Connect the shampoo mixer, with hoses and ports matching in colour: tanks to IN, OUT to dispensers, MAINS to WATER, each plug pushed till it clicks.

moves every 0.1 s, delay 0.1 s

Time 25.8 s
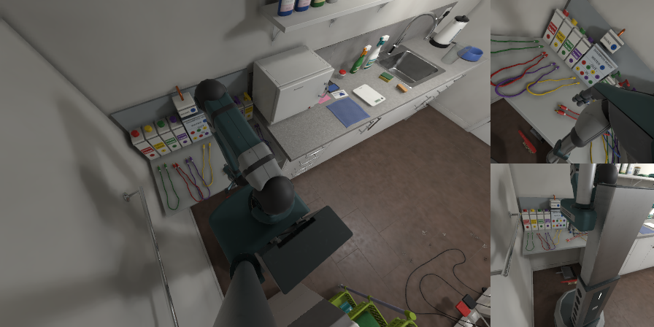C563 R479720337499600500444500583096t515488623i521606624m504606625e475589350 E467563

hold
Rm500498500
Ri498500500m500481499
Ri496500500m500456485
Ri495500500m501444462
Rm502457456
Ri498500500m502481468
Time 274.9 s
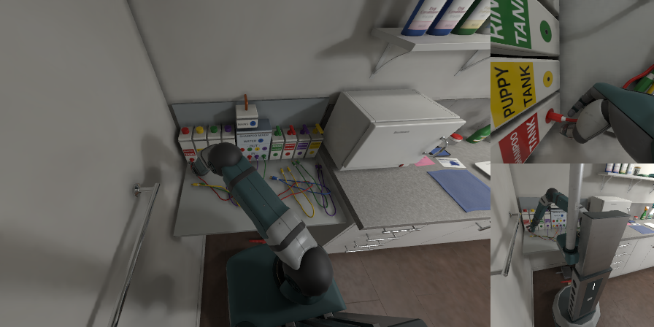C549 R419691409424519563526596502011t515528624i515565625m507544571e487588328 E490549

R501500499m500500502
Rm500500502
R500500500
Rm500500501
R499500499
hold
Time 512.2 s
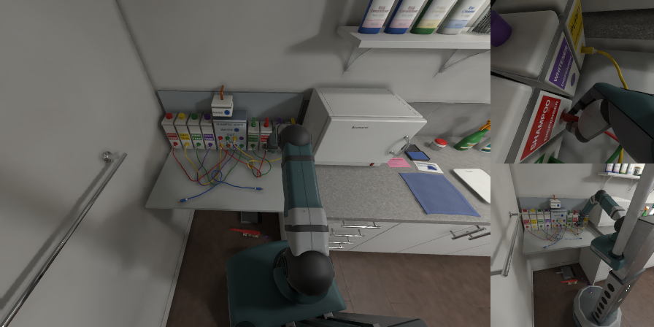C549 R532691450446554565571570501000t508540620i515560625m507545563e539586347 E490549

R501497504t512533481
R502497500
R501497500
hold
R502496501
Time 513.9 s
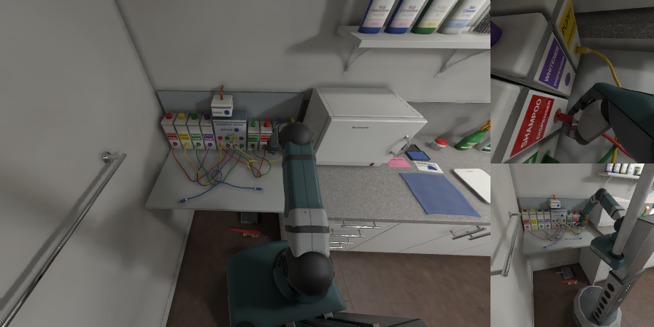C549 R533691446446553566571571501006t510534621i515565625m507545563e539583345 E490549

R501498489498501501500
R501499492t502498502m500500502
Rt504497502m500499507
R500500500500500500500t504496502m500499505
Rm500498506
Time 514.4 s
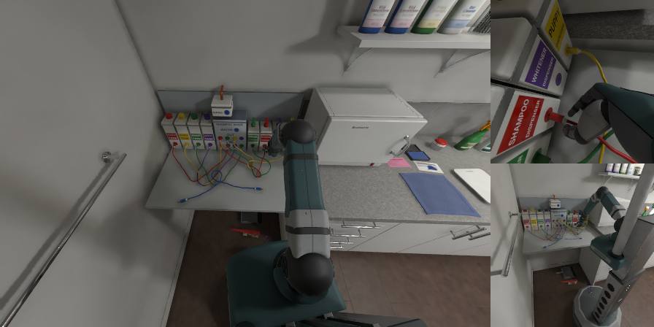C549 R533690441447554565570571498008t511532623i515565625m507544565e539579344 E490549

Rt502498501m500498504
hold
Rm500500502
Rm500501502
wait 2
R499501500t501504500i501495500m499501502
hold
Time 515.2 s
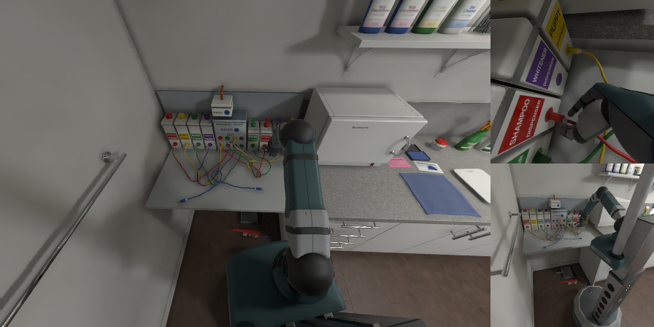C549 R533690441447554566570571498010t515529624i515565625m507543573e539579344 E490549

Rt500504500i500494500
Rt500504500i500494500
hold
Rt500503500
Rt500504500i500498500
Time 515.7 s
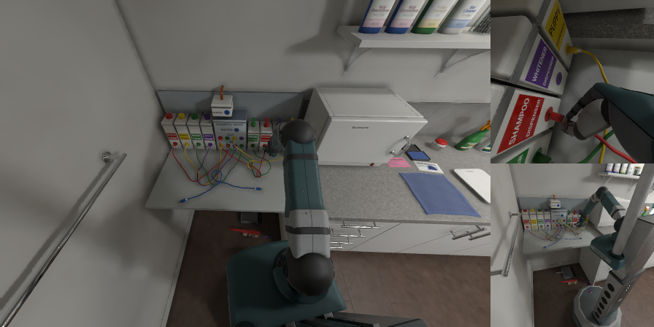C549 R533691441447554566570571498001t515535624i516557626m506543574e539580344 E490549

Rt500501500i501496499
Rt501510496i502486495m500500498
Rt502519493i504478491m500500497
Rt502519493
R500499501m500500497
R500498504t502517494i504481492m500500497
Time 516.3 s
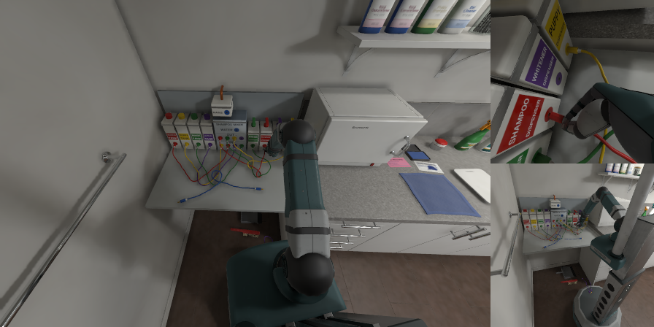C549 R533691441447554565570571498000t515537624i516554626m506543572e539580344 E490549

R500498505t501515495i503483493m500500497
R500498507t501513496i503485495m500500497
R499498508t501511496i502487495m500500497
R499497510t501510497i502488496m500500497
R498497511t502508498i502490497m500500497
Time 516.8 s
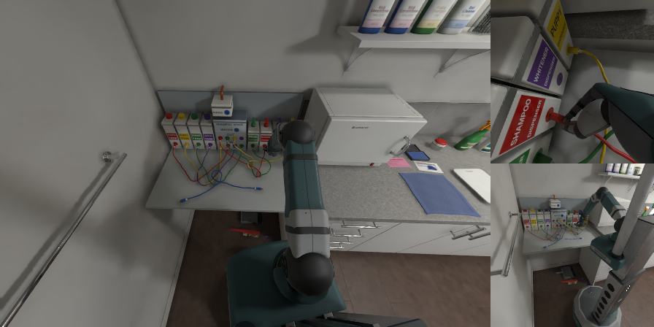C549 R533690442447554565570571498000t514537624i516555626m506544567e539580344 E490549

R498497512t503506499i502491497m500500497
R498497513t503505499i501492497m500501498
R498497515t503504500i501492498m500501500
R498497517t503503499i501493498m500500502
R497496517t503502499i501493498m500500503
